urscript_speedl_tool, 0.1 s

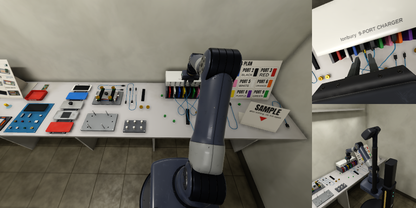R 225 598 648, 0 98 20, 100 0 -1, 26. Base. Head 0 52. Camera 1541, 0 79 61, 100 0 0

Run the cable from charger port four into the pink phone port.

speedl(in_tool([-0.050, 0.019, -0.021, -0.21, -0.09, 0.36]), a=5)
rq_move(153)
set_base([0.000, 0.000, 0.00])
set_head([0.00, 0.00])
